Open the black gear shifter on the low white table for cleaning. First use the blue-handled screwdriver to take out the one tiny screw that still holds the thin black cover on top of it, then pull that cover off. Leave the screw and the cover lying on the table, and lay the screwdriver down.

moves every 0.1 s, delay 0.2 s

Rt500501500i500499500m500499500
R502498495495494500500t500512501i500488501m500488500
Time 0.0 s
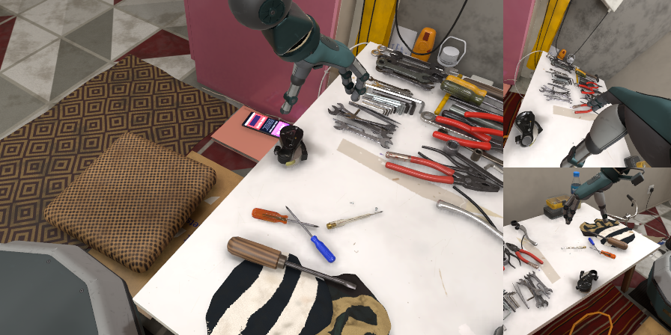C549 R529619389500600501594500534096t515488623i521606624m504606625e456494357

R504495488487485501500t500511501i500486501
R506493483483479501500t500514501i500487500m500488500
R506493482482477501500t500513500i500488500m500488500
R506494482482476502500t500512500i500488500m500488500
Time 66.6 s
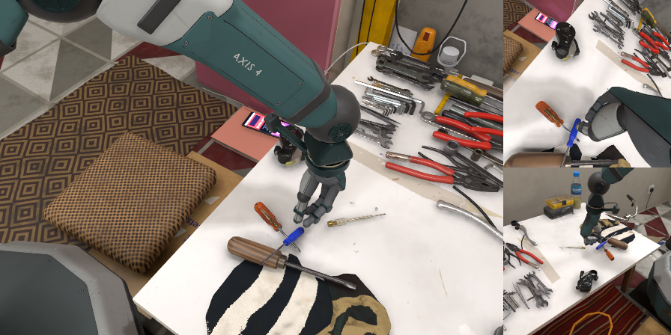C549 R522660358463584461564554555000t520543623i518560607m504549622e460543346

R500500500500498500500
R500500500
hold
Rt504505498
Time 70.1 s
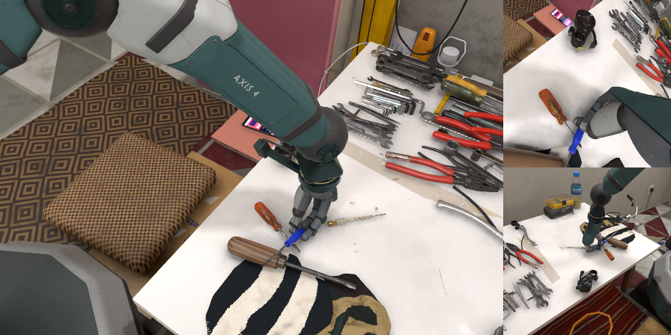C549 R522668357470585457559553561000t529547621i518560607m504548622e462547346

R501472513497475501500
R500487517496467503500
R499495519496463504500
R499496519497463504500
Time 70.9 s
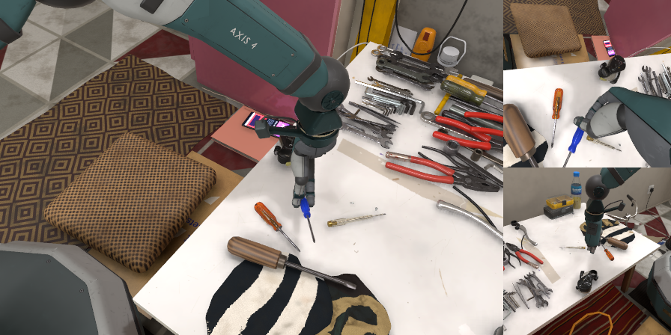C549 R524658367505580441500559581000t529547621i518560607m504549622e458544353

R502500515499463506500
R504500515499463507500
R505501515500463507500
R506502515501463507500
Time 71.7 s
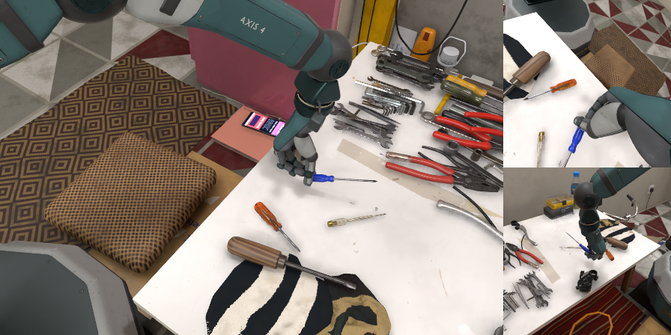C549 R528658380543584467424553536000t529547621i518560607m504549622e459554362

R505514506504470510500
R503518503503477509500
R501519501502486507500
R501516501501493504500
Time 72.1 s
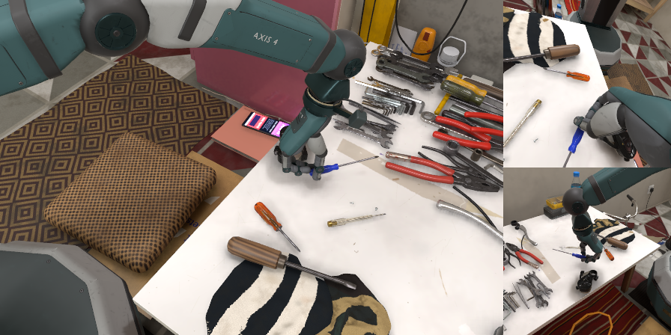C549 R531662386539592496408539489000t529547621i518560607m504549622e462567363

R500509500501497501500
R500503500
hold
hold
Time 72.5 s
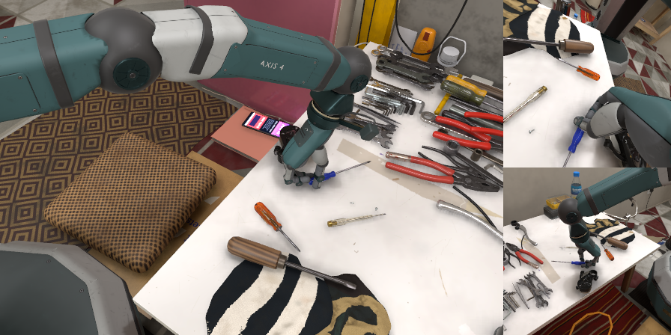C549 R531669387533594503408533476000t529547621i518560607m504549622e463578363

R500500500t494501500
Rt490501499
hold
hold
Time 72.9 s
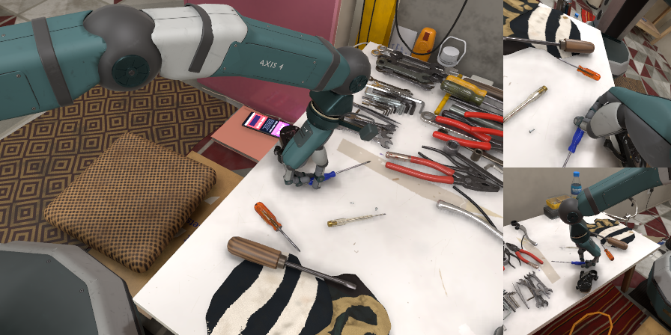C549 R531669387533594503409533476000t529547621i518560607m504549622e463577363

Rt501500499
Rt501500500
Rt500500501
Rt500504500
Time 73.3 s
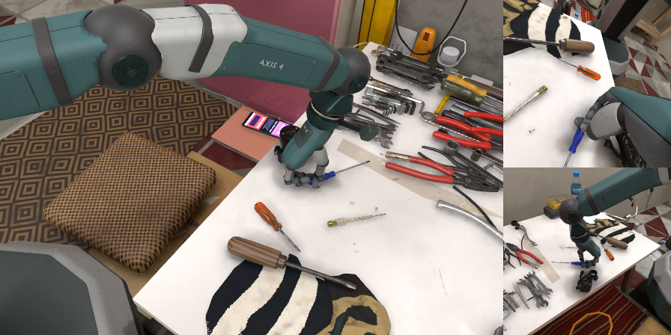C549 R531669386533594503409533476000t528547620i518560607m504549622e463577363

Rt500506499
Rt500505499
Rt500501500
hold
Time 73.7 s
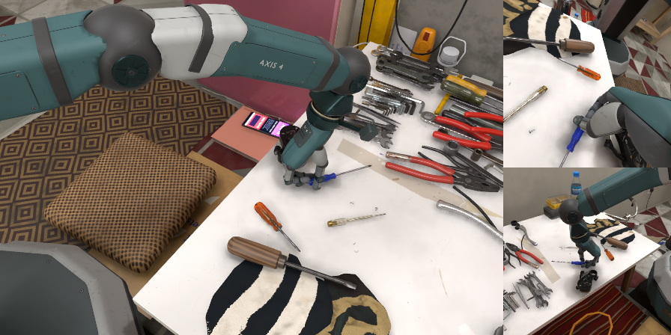C549 R531669386533594503409533476000t531549621i518560607m504548622e463577363

hold
R498486500499508495500t504495500
R497473501499517490500t500493500
R497473502499526486500t500491500
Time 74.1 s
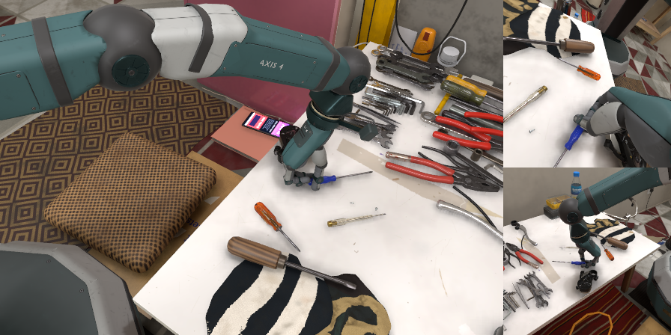C549 R531669386533594503409533476000t532550621i518560607m504548622e463577363

R498486502500531485500t502498500
R500494502502534485500t505502500
R501495502504535485500t506504499
R502497502505535486500t505503499
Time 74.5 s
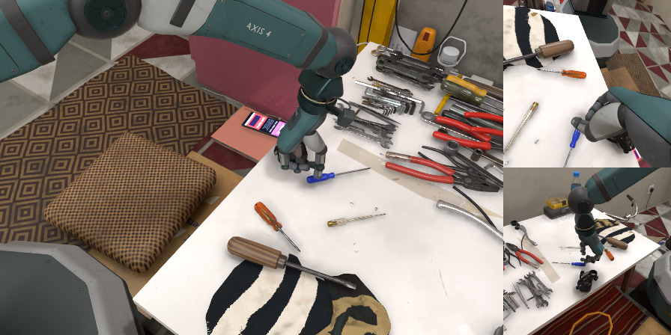C549 R531660387548587487413549507000t533542621i518560607m504548622e460558363

R502497502507535487500t505502499
R502498502509535488500t504501499
R502497502511535488500
R502498502513535489500t501500500
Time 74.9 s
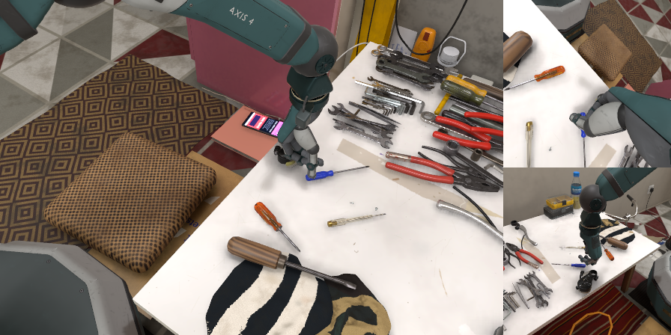C549 R531658387553578466440563549000t540546620i518560607m504548622e457549363

R502498502514534489500
R502498501516533490500
R502499500518532490500
R502499500519532491500
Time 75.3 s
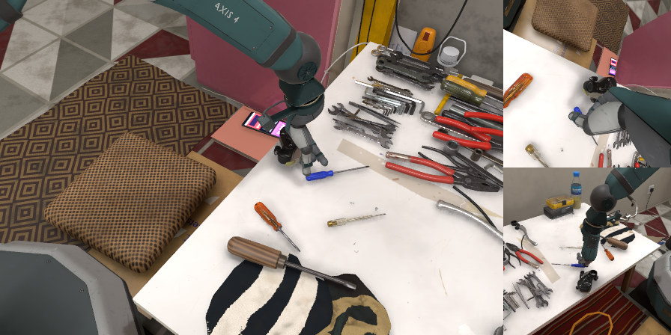C549 R532657387547576455478559578000t543547619i518560607m504548622e454543361

R502499500521531492500
R502499500522530492500
R502500499523529493500
R502500498525528493500
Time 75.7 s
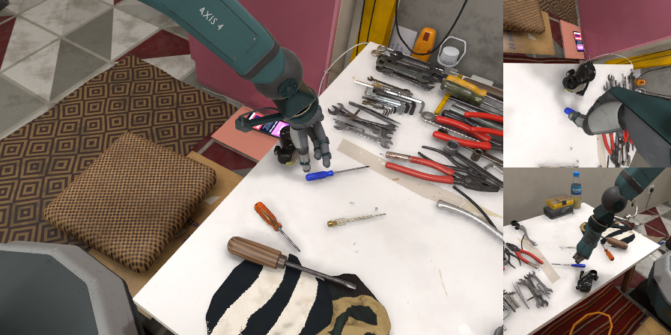C549 R533657387535583457531532589000t543547619i518560607m504548622e453538359

R501500498527527493500
R500501498528525492500
R500502497529522490500
R499504496530520488500
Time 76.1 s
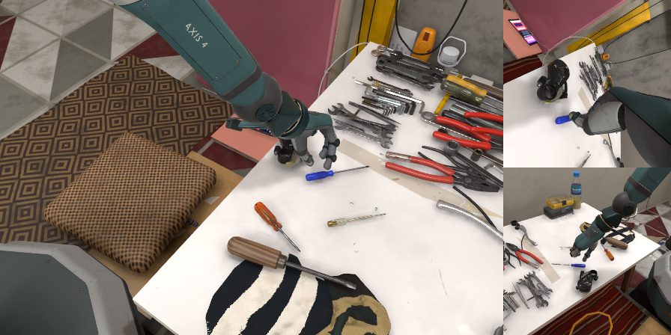C549 R534657387530592476568497574000t543547619i518560607m504548622e453536357

R498506496531517487500
R498513497531513483500
R497518497529509481500
R497514497518505487500
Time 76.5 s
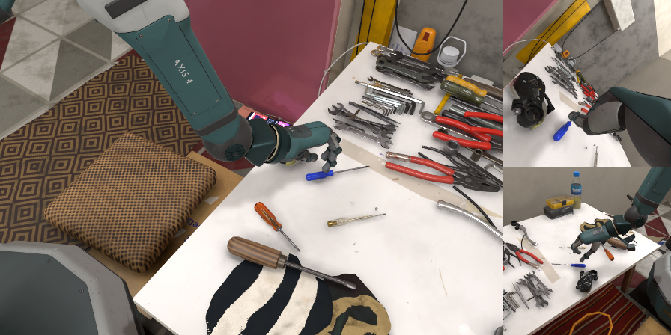C549 R534658386542590506581459541000t543547619i518560607m504548622e456541356

R499506498507502494500
R500501500501500498500
hold
R500501501
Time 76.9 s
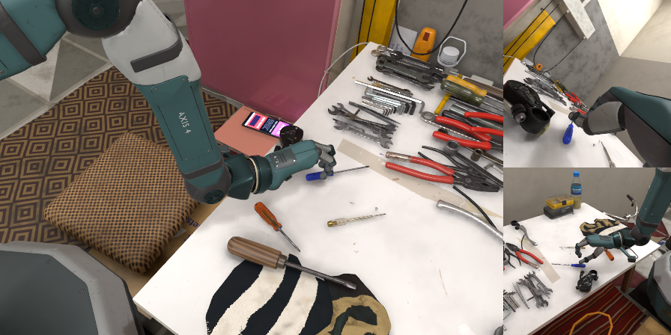C549 R533662386559577525575437520000t543547619i518560607m504548622e461555357

R497506504498498498500
R494512507496497497500
R495513506
R499510502499499499500
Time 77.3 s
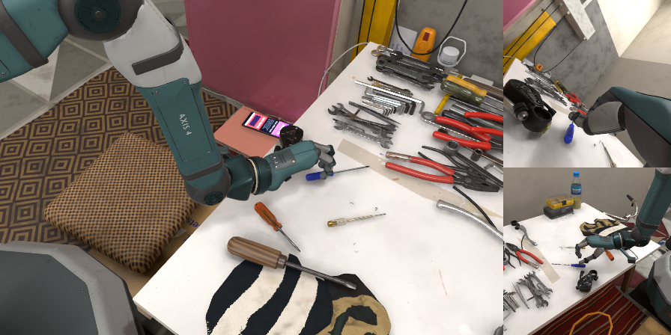C549 R533663387560576525573435521000t543547619i518560607m504548622e462556357

R500509500
R500508500
R500505500
R500502500
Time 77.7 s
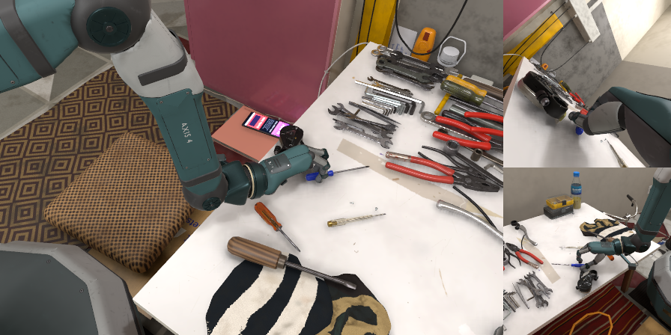C549 R532668388561576524572435524000t543547619i518560607m504548622e462561359

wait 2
Rt494500501
hold
Rt494500501
Rt494500501
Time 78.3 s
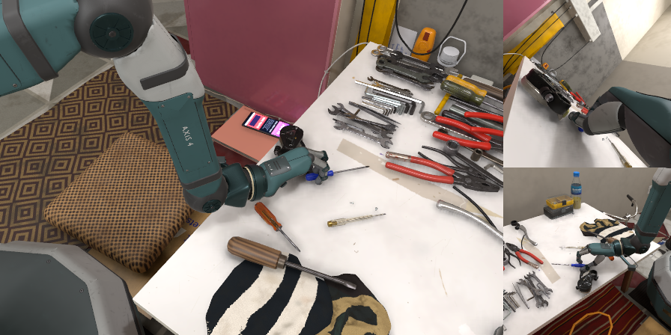C549 R532669388561575524572434524000t542547620i518560607m504548621e463562359

Rt494500501
Rt494501500
Rt494500500
Rt494500501
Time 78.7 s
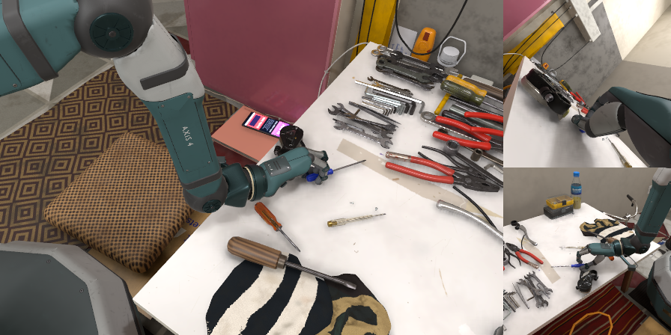C549 R532669388561575524572434524000t533547621i518560607m504548621e463562359

Rt494499501
Rt495500501
hold
Rt495499501
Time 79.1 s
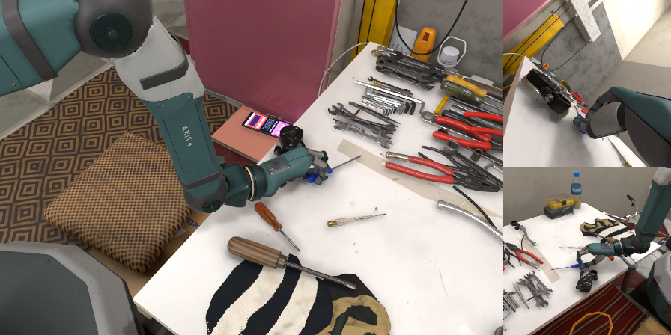C549 R532669388561575524572434524000t530547621i518560607m504548622e463562359

R500497499500500501500
R497477495498501508500t496498501
R493456490496502517500t496497501
R486451487494503525500
R481460485494504530500
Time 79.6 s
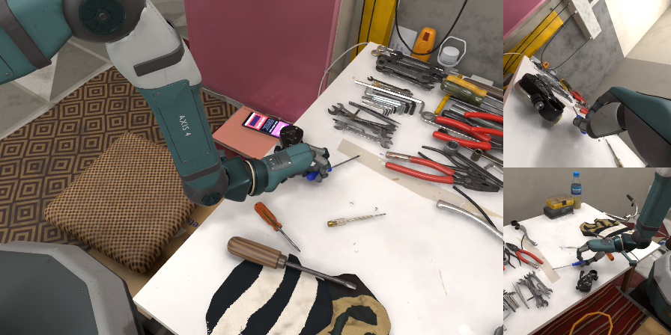C549 R531663387555580522577441524000t530546622i518560607m504548622e461557358

R481466485494505532500
R484469486494506533500
R490473486493506533500
R495476486493507532500
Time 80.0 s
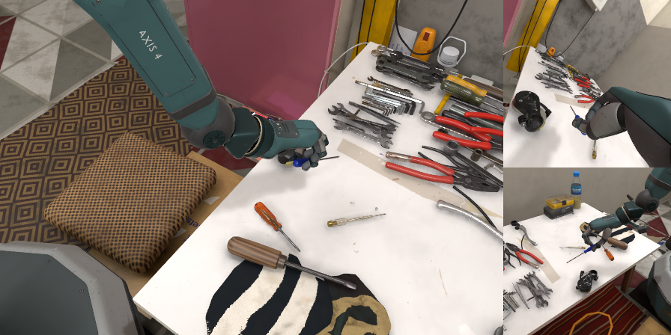C549 R522648381519597513595479522000t529543623i518560607m504548622e448528351

R499480487493508532500
R502484487493508532500
R506490487492507532500
R509496488492507532500
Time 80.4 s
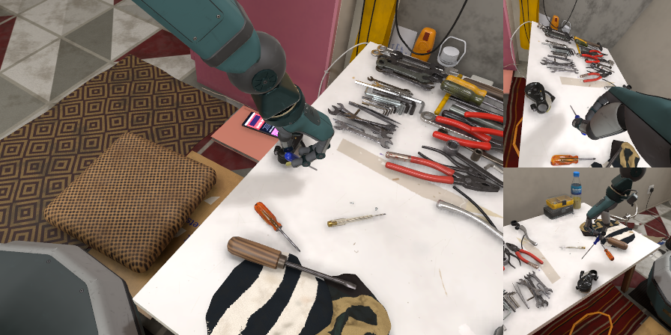C549 R518639375474597505596525512000t529543623i518560607m504548622e443520348

R513503489492505531500
R515509491492504530500
R513515494494502525500
R510516496495501518500
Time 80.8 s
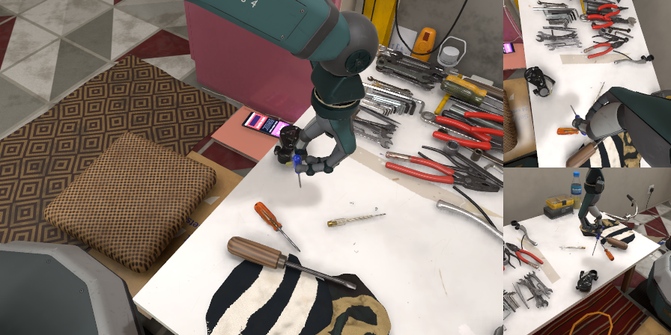C549 R521637370435576499576565499000t529543623i518560607m504549622e454534348

R505510498498501510500
hold
hold
R500501500
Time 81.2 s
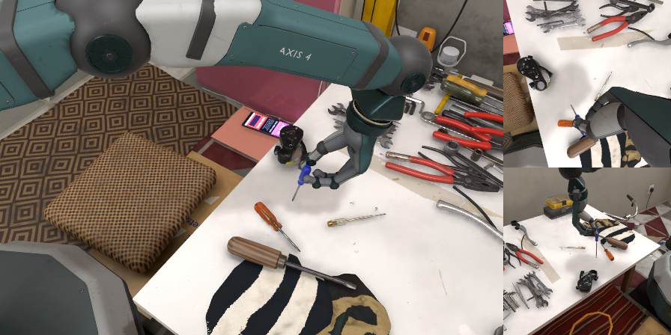C549 R524642368420560497560580493000t529543623i518560607m504549622e465561349

hold
hold
R499499500497509500500
R497499499494518501500
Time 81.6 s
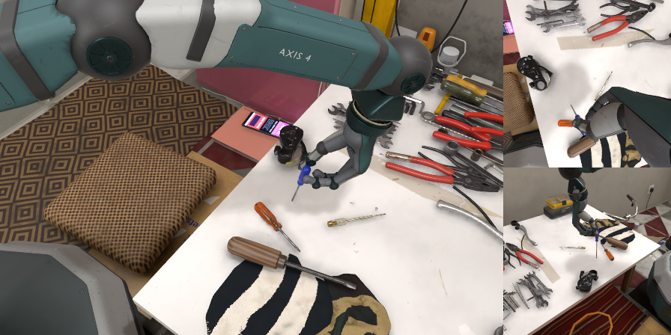C549 R524642368420560497560580493000t529543623i518560607m504549622e465562349

R496500499493521501500
R497502500493520500500
R497503501495514499500
R498503501497508499500
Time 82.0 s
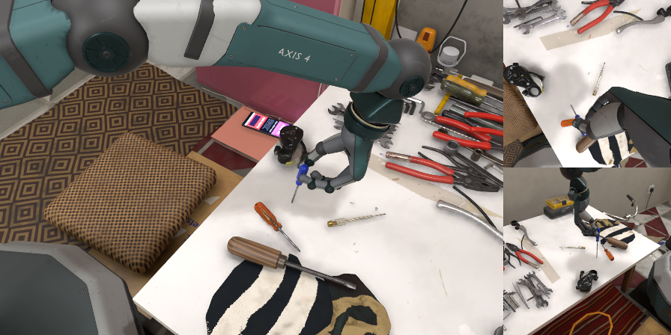C549 R523642369420559511555579474000t529543623i518560607m504549622e465560348

hold
hold
hold
Rt493508497
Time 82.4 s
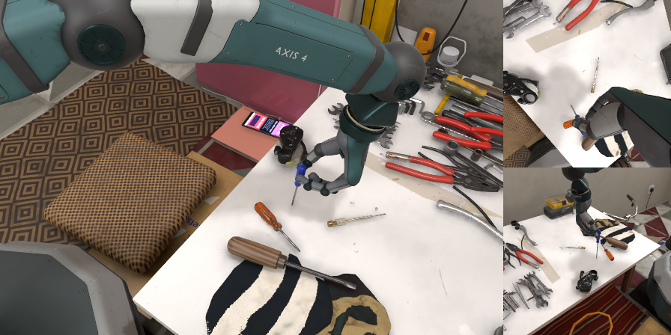C549 R522643369422560518552578465000t529543623i518560607m504548622e465558348

R500501500t491512495
Rt492514493
Rt493513494
Rt495510496
Rt496505499
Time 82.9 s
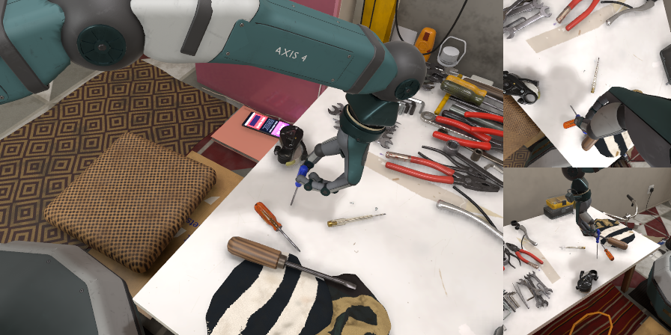C549 R522643369422560518552578465000t528549620i518560608m504550622e465558348

Rt503495502m500499500
Rt511490502
Rt510486503
Rt510490501m500501500
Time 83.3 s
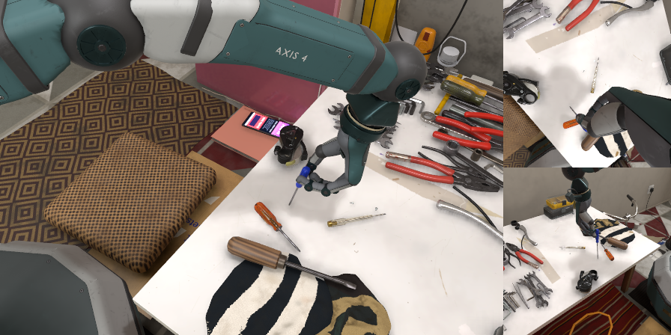C549 R522643369422560518552578465000t530553619i518560608m504550623e465558348

Rt501499501
Rt496504500
Rt493505500
Rt495503500
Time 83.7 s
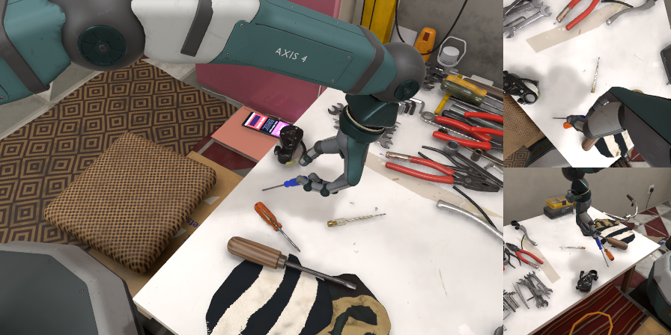C549 R522643369422560518552578465000t541541621i518560608m504550623e465558348

hold
hold
R501500500500499500500t499500500
R505502499502495498500
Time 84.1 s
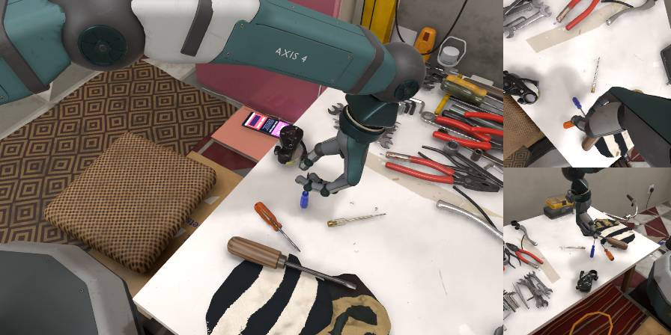C549 R522643369422560518552578465000t534545621i518560608m504550623e465558348

R510503498504489497500
R511503499505486496500
R509503500505486496500
R507502502505486496500
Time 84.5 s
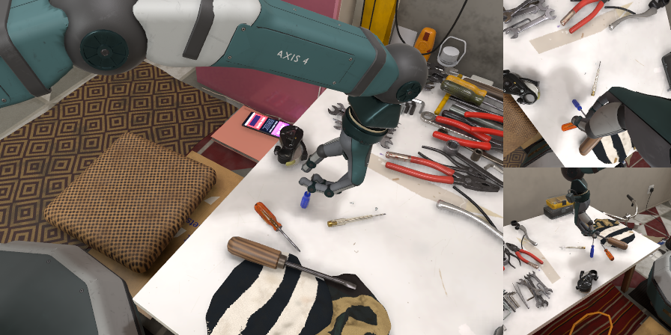C549 R524644369422561513556578472000t533545621i518560608m504550623e465560348

R507501503504485497500
R506500504504485497500
R506500504504486496500
R506501505504486496500
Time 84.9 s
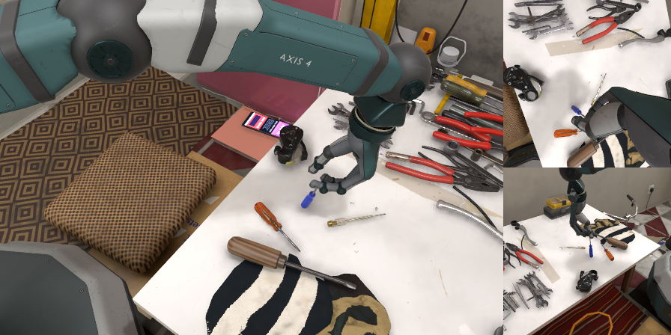C549 R528645369424565501564576490000t533545621i518560608m504550623e466563348

R507501505503485496500
R506502506503485496500
R506502506503486495500
R507503507503486495500
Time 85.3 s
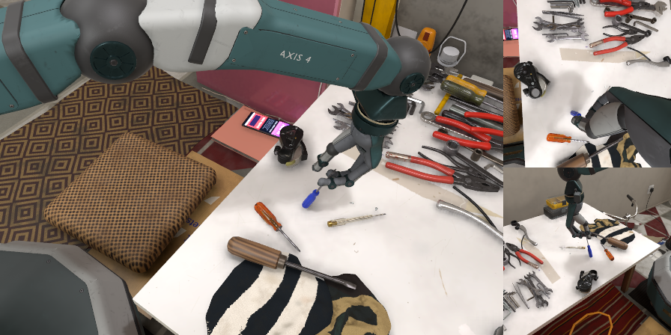C549 R531645370429569489569572508000t533545621i518560608m504550623e466564350

R507503508503486494500
R508504509503487493500
R509504509503488492500
R509506508503490492500
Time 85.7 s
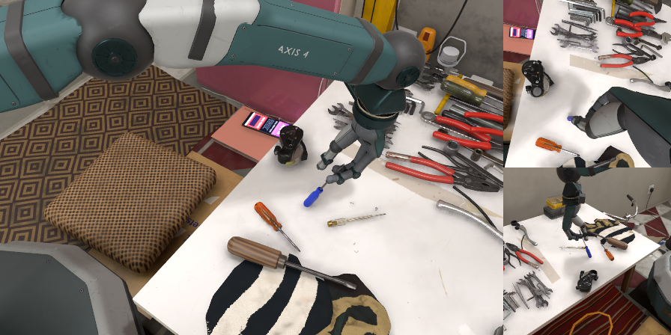C549 R534647373437575478570566526000t533545621i518560608m504550622e465563351

R509507508503493491500
R509507508503494490500
R508508507503495490500
R508509506503497490500
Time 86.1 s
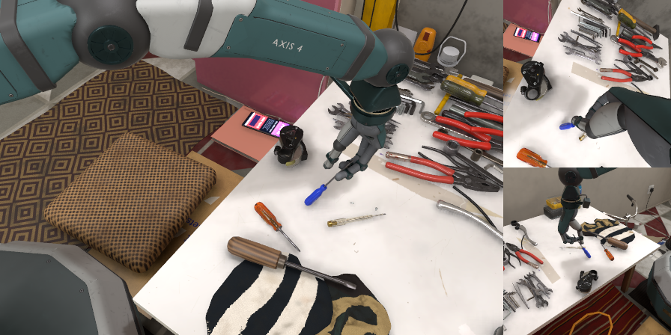C549 R538649376450582472573557539000t533545621i518560608m504550623e464561353

R508509506503498491500
R505506504502499494500
hold
hold
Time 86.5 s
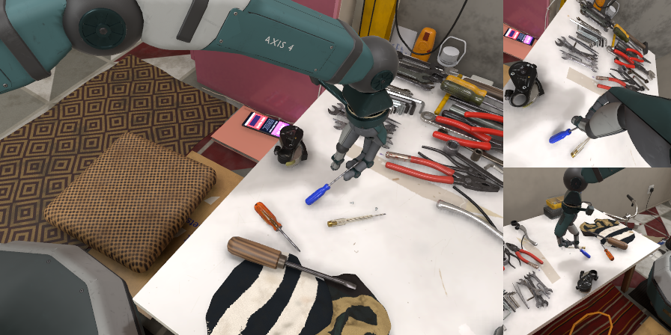C549 R542653379464589473577545545000t533545621i518560608m504550623e463557354

hold
R504503502501499497500
R508506505502499495500
R509509507502500494500
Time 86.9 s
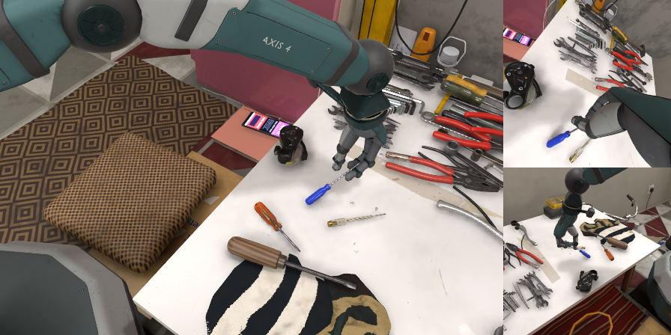C549 R543654379466590474579542545000t533545621i518560608m504550623e463557354

R509509506502500493500
R508510506502499493500
R508510506502499493500
R508511505502500493500
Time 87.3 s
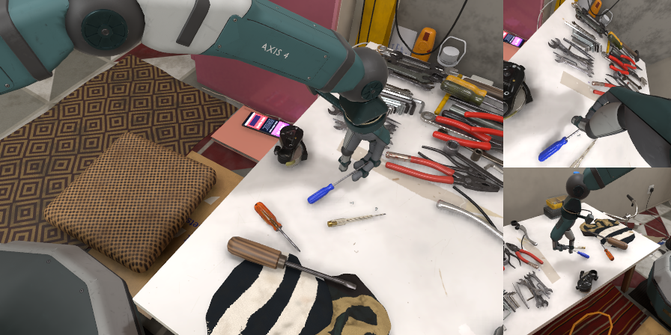C549 R547658382475594476582534547000t533545621i518560608m504550623e463558354

R507511504503500492500
R506512504503500492500
R506512504503500492500
R507512504502499493500
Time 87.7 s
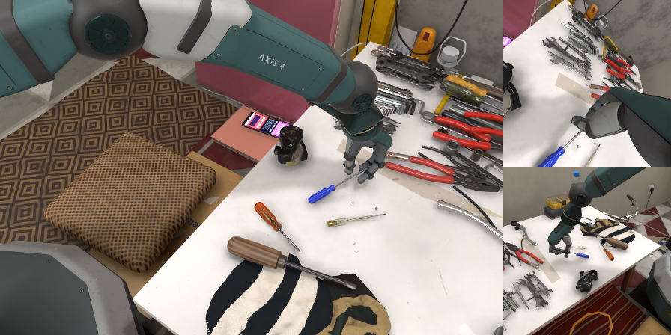C549 R551663384485597479584523548000t533545621i518560608m504550623e463560355

R508510505502499494500
R510506506
R513501506
R513500506
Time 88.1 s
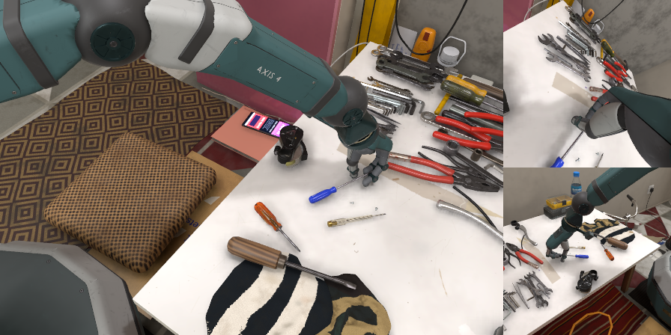C549 R554667386494598482586514549000t533545621i518560608m504550623e464562355

R513500505500500499500
R508500503
R503500501
hold
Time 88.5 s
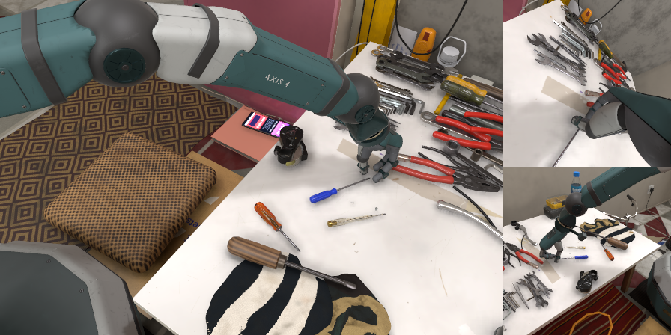C549 R560667388495598482586514549000t533545621i518560608m504550623e465570356

R500500500500500500500
R499498500501500499500
R493487497504503495500
R486477493507507490500
R477478488510508486500
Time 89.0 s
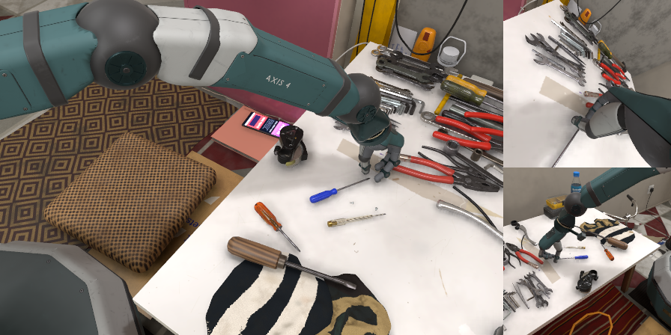C549 R560667388495598482586513549000t533545621i518560608m504550623e465570356

R470489486512509483500
R466496484513508482500
R465499483513507482500
R468503484513506481500
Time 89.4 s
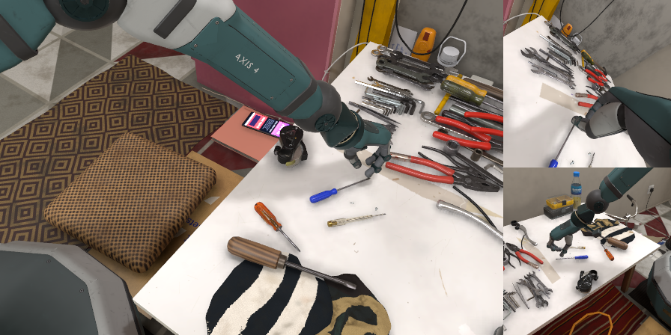C549 R552659385514599496591489540000t533545621i518560608m504550623e460548354

R471508485512505480500
R473514486511504480500
R476516488510503480500
R485512492507502487500
